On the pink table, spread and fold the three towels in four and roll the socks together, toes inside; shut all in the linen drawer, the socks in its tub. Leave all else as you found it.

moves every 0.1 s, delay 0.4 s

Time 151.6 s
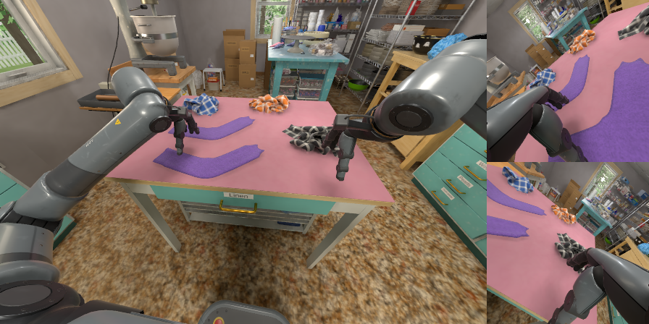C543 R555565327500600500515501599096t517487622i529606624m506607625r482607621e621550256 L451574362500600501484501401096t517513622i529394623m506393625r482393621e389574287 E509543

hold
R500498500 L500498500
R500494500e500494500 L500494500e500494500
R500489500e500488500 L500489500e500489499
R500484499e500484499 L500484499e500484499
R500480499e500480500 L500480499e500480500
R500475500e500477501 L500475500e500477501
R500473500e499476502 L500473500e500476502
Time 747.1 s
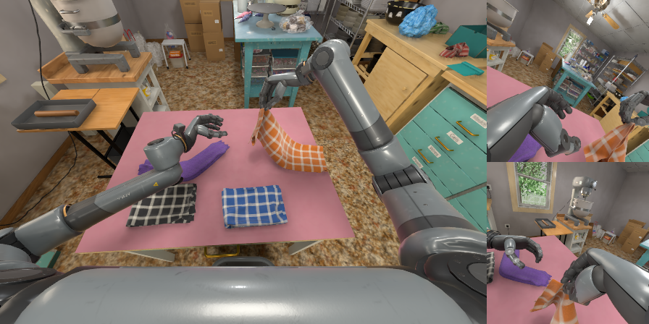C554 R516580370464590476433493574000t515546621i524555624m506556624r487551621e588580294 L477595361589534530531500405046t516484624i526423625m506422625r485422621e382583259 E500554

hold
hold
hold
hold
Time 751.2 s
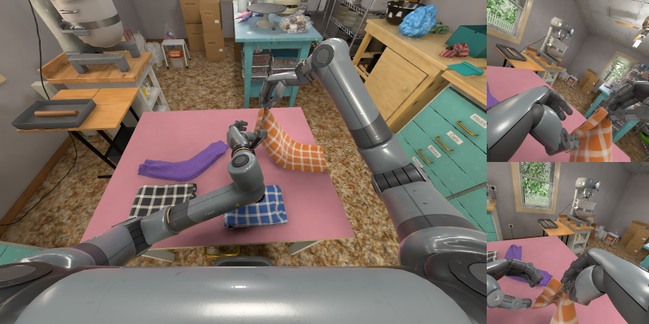C554 R516580370464590476432493573000t515546621i524555624m506556624r487551621e588580295 L504594357552540575582500443037t517480624i526427625m506427625r485426621e425609273 E500554

L505504508t500499500i500501500m500501500
L503503505t500502500
L501501502
hold
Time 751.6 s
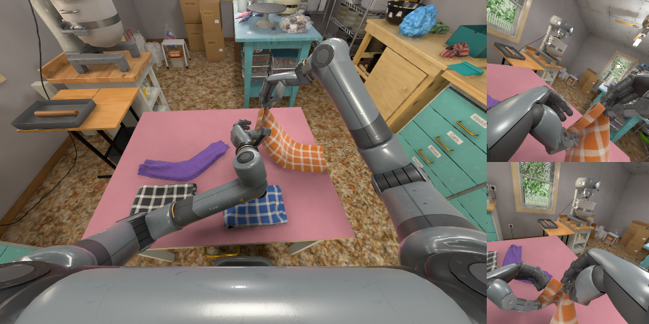C554 R516580370464590476432493573000t515546621i524555624m506556624r487551621e588580294 L507596362552540575582500443030t517476623i526429624m506429624r485428621e427608276 E500554

L500500500t500498500i500502500m500502500r500503500
Lt500495499
Lt500499500r500502500
Lt500496499i500503499m500502499
Lt501489498i499507499m500504499r500503500
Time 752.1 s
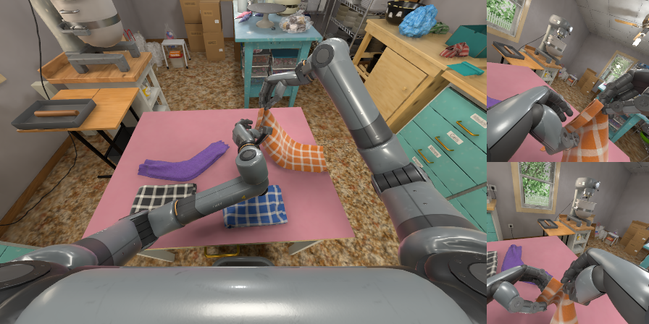C554 R516580370464590476432493573000t515546621i524555624m506556624r487551621e588580295 L507597363552540575582500443031t517477623i526430625m506430625r485429621e428608276 E500554

Lt500498501i500503500m500503500
Lt500494499i500503500m500502500r500505500
Lt499504502i500498501m500500501r500501500
Lt500496499i500502500m500501500r500505500
Lt500502501i500500501r500501500
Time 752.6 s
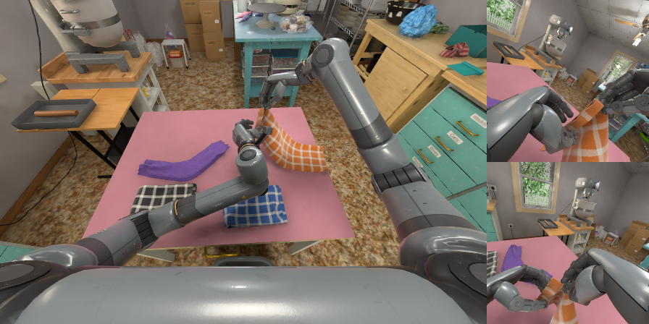C554 R516580370464590476432493573000t515546621i524555624m506556624r487551621e588580295 L507597363552540575582500443018t517469622i525435624m506434624r486433621e428608276 E500554

Lt500495499i500503499m500502499r500504500
Lt501488497i499507498m500504499r500503500
Lt500499501i500503500m500504501r500502500
Lt500497499i500502500m500501500r500502500
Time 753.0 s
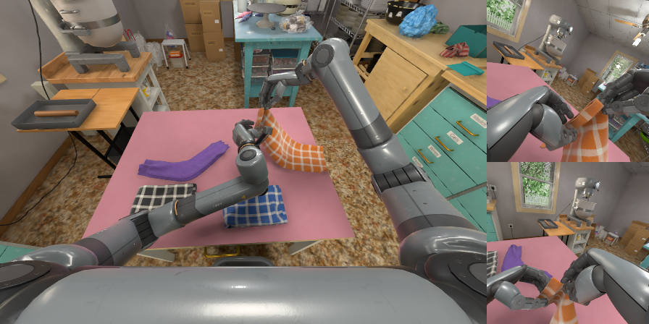C554 R516580370464590476432493573000t515546621i524555624m506556624r487551621e588580295 L507597363552540575582500443016t517468623i525436624m506435624r486437621e428608276 E500554

Lt501487495i499508497m500504498r500503500
Lt503478491i499513495m500506497r500504500
Li499512496m500506498
Lt503479489i499514494m500506498
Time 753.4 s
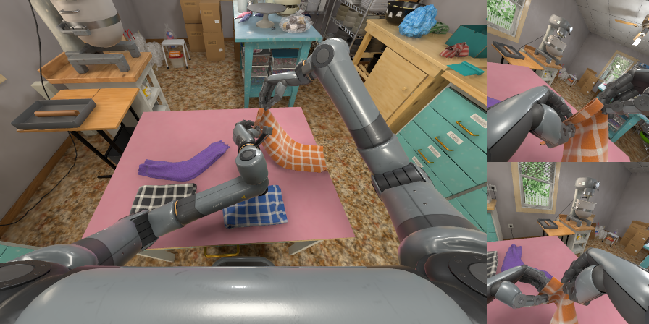C554 R516580370464590476432493573000t515546621i524555624m506556624r487551621e588580295 L507597363552540575582500443007t517463622i525440624m506439624r486440621e428608276 E500554

Lt503478489i499515494m500506498r500501500
Lt504477488i499516493m500506498r500501500
Lm500506498r500502500
Lt504477488i499517493m500507498
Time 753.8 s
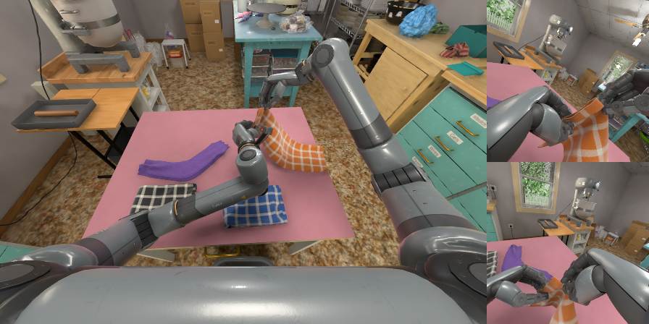C554 R516580370464590476432493573000t515546621i524555624m506556624r487551621e588580295 L507597363552540575582500443000t517456620i524443623m506443622r487444621e428608276 E500554

hold
Lt504476488i499518493r500501500
Lm500507497r500501500
hold
Lt504475487i498519492m500508497r500501500
Lr500501500
Lr500501500
Lt505474487r500501500
Lr500501500
Lt505474486
Rt504517492i499487494m500493497r500502500 Lt505474486i498520491m500508496r500501500
Rt502501499i500496498m500499499r499505500
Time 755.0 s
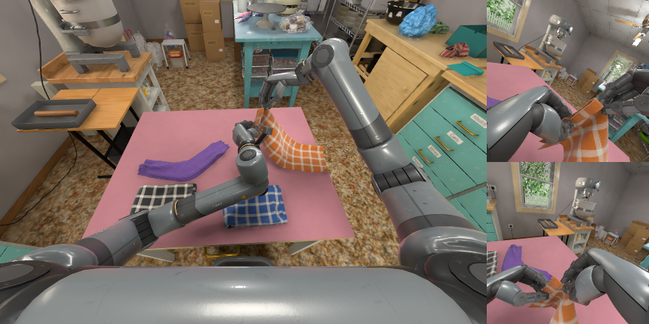C554 R516580370464590476432493573000t515546621i524555624m506556624r487551621e588580295 L507597363552540575582500443000t517456621i524443624m506444624r487448621e428608276 E500554

R501498500t502489502i500504500m500504500r499508500
Rt502487503i500504501m500504501r499507500
Rt502488503i500504501
Rt500493501i500504500m500503500r500504500
Rm500503500r500503500
Ri500502500m500502500
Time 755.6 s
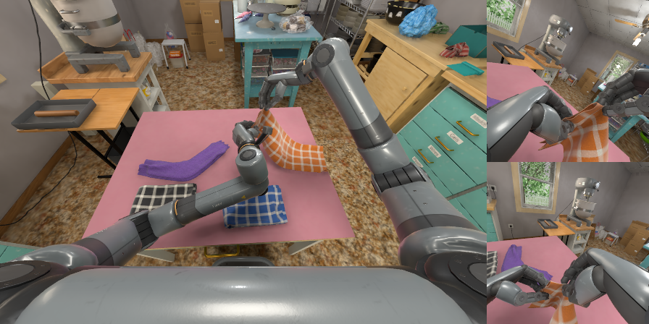C554 R516580370464590476432493573004t517538622i525558624m506559624r486558621e588580295 L507597363552540575582500443000t516456621i524443624m506444624r487449621e428608276 E500554

hold
Rt500498500i500503500m500503500r500503500
R499499499
Rm500502500
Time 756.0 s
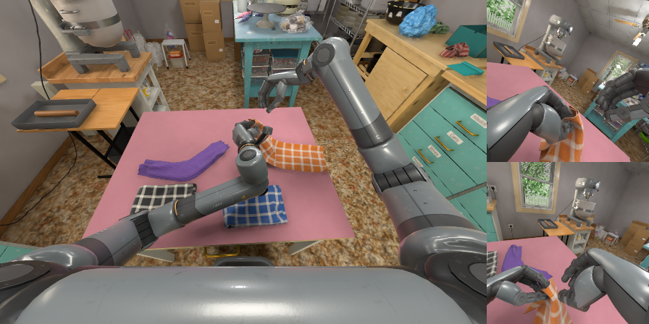C554 R516580370464590476432493573015t517531623i525562624m506562625r486562621e588580295 L507597363552540575582500443000t516456621i524443624m506444624r487449621e428608276 E500554

R500499500
Rt500497500i500502500m500502500r500503500
Ri500502500
Rm500502500
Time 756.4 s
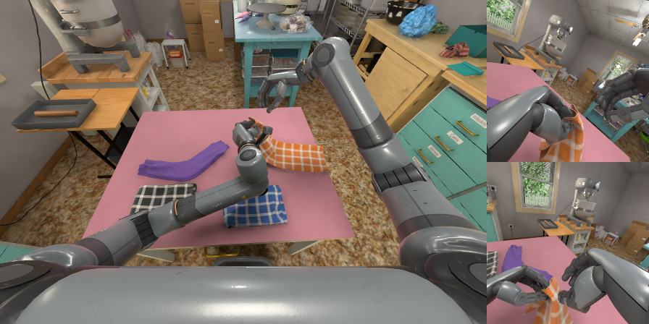C554 R516579370465590476432493573019t517529623i525565624m506565625r486565621e588580295 L507597363552540575582500443000t516456621i524443624m506444624r487449621e428608276 E500554

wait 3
R502495501t500499500i500501500m500501500r500501500
R504490503t500497500i500503500m500503500r500503500 L500499500
R508485505
R514483505i500503500 L500498500499500500500
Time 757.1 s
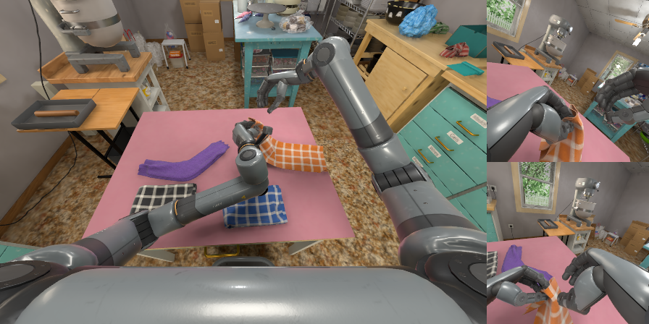C554 R516579370464590476432493573024t517527623i525567624m506567625r486568621e588580295 L507597363552540575582500443000t516456621i524443624m506444624r487449621e428608276 E500554

R521486505501502499500m500501500 L500496499498501502500
R527491504503503499500t500499500 L499494498497502503500
R530494502504504499500 L498493499496503504500
R530495501504505498500t500499500m500501500r500501500 L498493499494505505500
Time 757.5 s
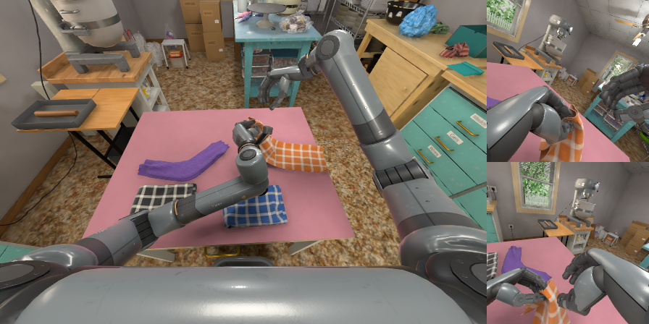C554 R519574372465590476432493573029t517524623i526569624m506570625r485570621e589576296 L507597363552540575582500443000t516456621i524443624m506444624r487449621e429608276 E500554

R530496501504505497500 L498491498494505506500
R530498500505505497500 L499491498494505507500
R530498499505506497500 L499489499493505507500
R530499499504505497500 L500487499493505506500e500492512
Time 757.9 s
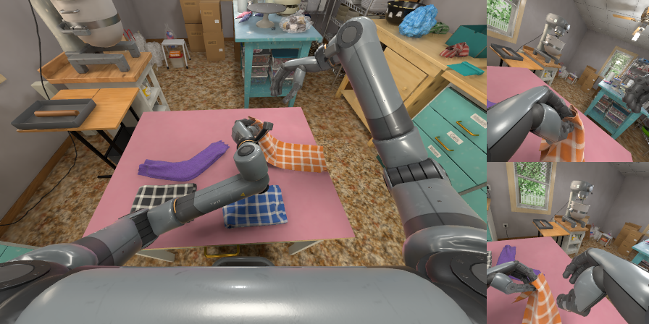C554 R531571373465592481436491576031t517523623i526571624m506570625r485571621e594575293 L507595363553547570580501439000t516456621i524443624m506444624r487449621e428607278 E500554

R530500498504505497500 L502485499493505506500
R530501496503505497500t500499500i500501500 L503481499493505507500
R529502494503504497500 L505478499493506507500
R529502494503504497500 L507475499493506507500
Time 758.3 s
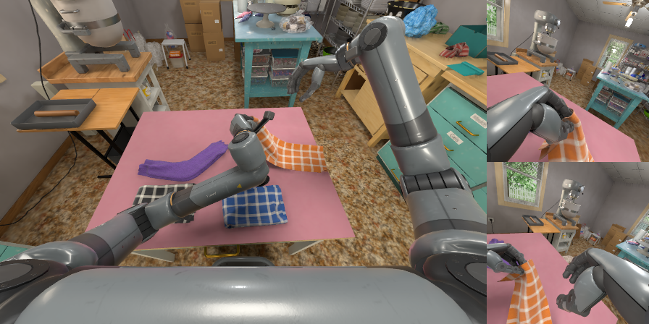C554 R544570374468594491442488581032t517523623i526571624m506571625r485571621e601576287 L507591362553559561574502433000t516456621i524443624m506444624r487449621e428604282 E500554

R529502493503504497500 L508472498493506507500t505474486e515482522
R529503492503504497500t500499500m500501500r500501500 L509471498493506507500e516479523
R527503492503504497500 L509470498492506507500e516475525
R526504492502504497500 L510470498492506507500e512469527
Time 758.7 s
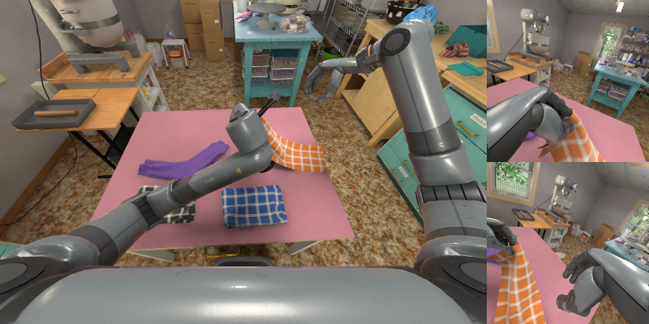C554 R558571372472596499447486584033t517522623i526571624m506571625r485571621e606576279 L508583361551570549568502427000t516456621i524444624m506444624r487449621e434599290 E500554

R524505493502505497500 L511471498493506507500e510465526
R521505493502505497500i500501500 L511471497493506507500e506460525
R520506492501504497500 L512471497493506507500e496448527
R519507492501504497500 L512471497493506507500m500509496e492438526
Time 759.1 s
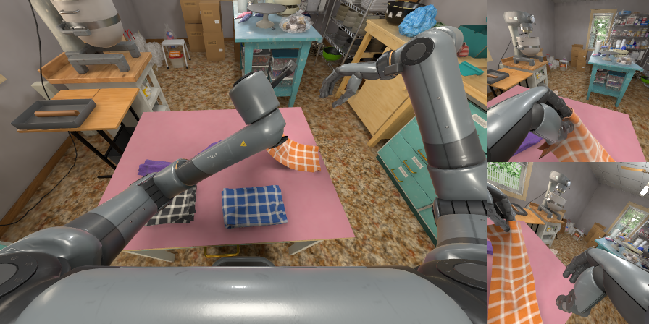C554 R570572369476597505452484586034t517522623i526572624m506572625r485572621e611577271 L512570359547581536561500420000t516456621i524444624m506444624r487449621e440588301 E500554

R517508492501504497500 L512472496493505506500e495441519
R516508492500503498500t500499500m500501500r500501500 L513472495493505506500e502447512
R515507492500503498500 L513472494493505506500t505474486e506452507
R514507492501504498500 L513472494494505506500e509454504
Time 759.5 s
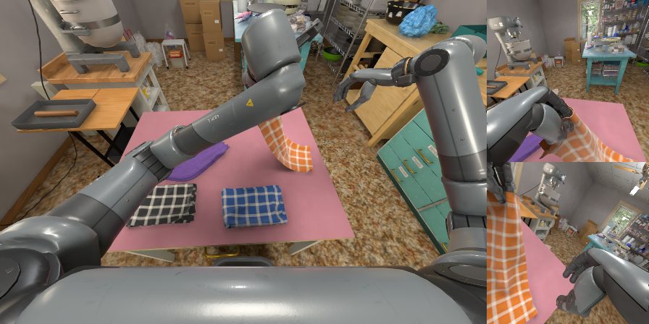C554 R580575366481598509458483589034t517522623i526572625m506572625r485572621e613579264 L518558358540589523553498415000t516456621i524444624m506444624r487449621e440566312 E500554

R511508491501504498500 L512472492494505506500e508457501
R509507490500503498500 L510473490493506505500e509457498
R508506490500503498500 L509474488494505505500e507458495
R508506491500503498500 L509474486494505505500e510462493
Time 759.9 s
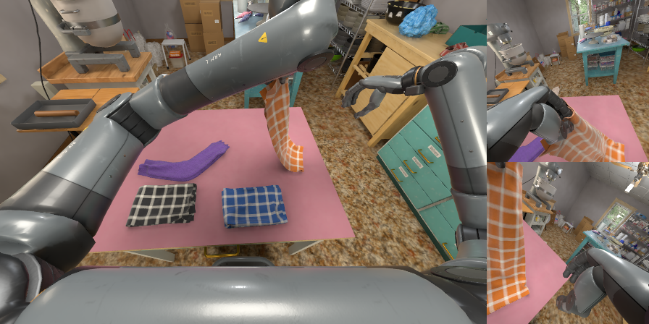C554 R587578363484598511462483591035t517521623i526572625m506573625r485573621e614580258 L523546355533594510547493412000t516456621i524444624m506444624r487449621e443543316 E500554

R507506491501502498500 L508475484494505505500e508463491
R506506490501502499500 L507478482495504505500e508465490
R504505491500502499500 L506480482496504504500e508471490
R502503493 L505483484496504504500e506476490
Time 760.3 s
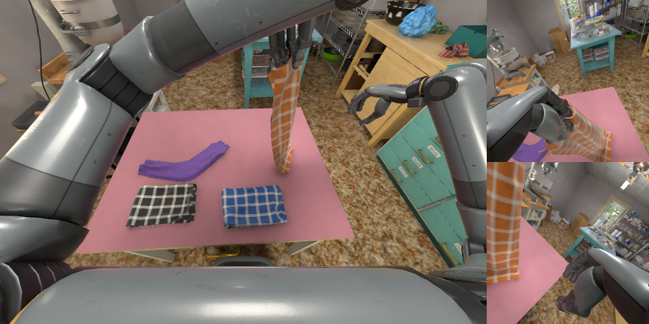C554 R592581359488598513467484593036t517521623i526572625m506573625r485573621e615582252 L528534349525597499541489409000t516455621i524444624m506444624r487449621e447525314 E500554

R501503495 L503487489497502503500e504481491
R501502497500501500500 L502491492498501502500e504488494
R500501498 Le501494497
L500499499
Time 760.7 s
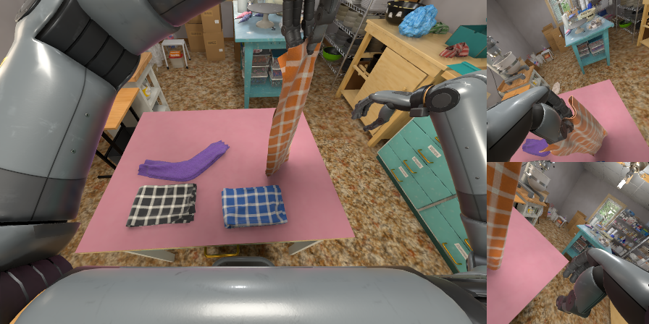C554 R594584355490598514470483594036t517521623i526572625m506573625r485573621e615584248 L531525341517598490535485408000t516455621i524444624m506444624r487449621e450512310 E500554

hold
hold
R500500500
hold
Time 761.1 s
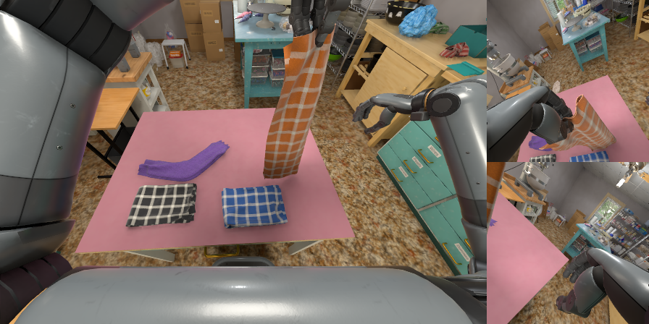C554 R594585354490598514470483594036t517521623i526572625m506573625r485573621e614585246 L531522338514598487535483408000t516455621i524444624m506444624r487449621e451508308 E500554

hold
hold
hold
hold
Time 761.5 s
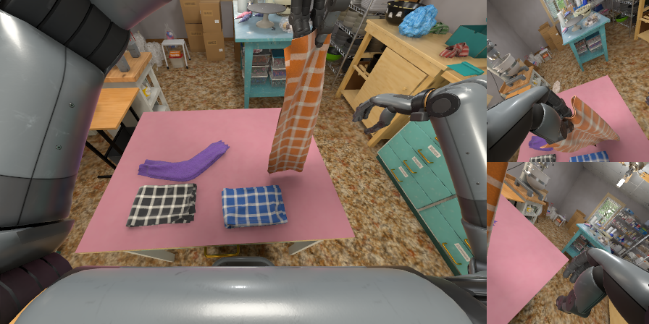C554 R594585354490598514470483594036t517521623i526572625m506573625r485573621e615585246 L531522338514598487534483408000t516455621i524444624m506444624r487449621e451508308 E500554

hold
hold
hold
hold
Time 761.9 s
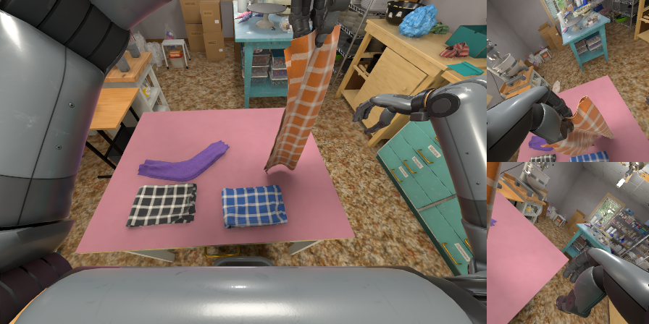C554 R594585354490598514470483594036t517521623i526572625m506573625r485573621e615585246 L531522338514598487535483408000t516455621i524444624m506444624r487449621e451508308 E500554

hold
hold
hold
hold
